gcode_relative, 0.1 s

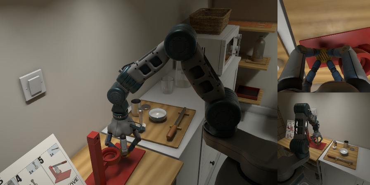R 557 102 71, 1 0 -100, 71 71 0, 35, tips 0 -28 155, 27 0 155, 0 26 155, -26 0 156. Camera 20 692 740, 53 -71 -46, -81 -58 -4

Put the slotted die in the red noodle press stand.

G91 G1 X0.2 Y-0.1 Z2.3 A0.0 B0.0 C0.0 S19.6
